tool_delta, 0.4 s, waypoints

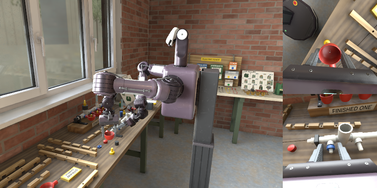R -142 626 1358, -77 58 27, 33 1 94, 44. L -181 555 1075, 0 100 0, -98 0 -17, 59. Base. Camera 692, 1 27 96, 100 -2 0

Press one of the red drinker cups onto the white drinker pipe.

R570503483498462561460 L402440492500500468490 B500500500
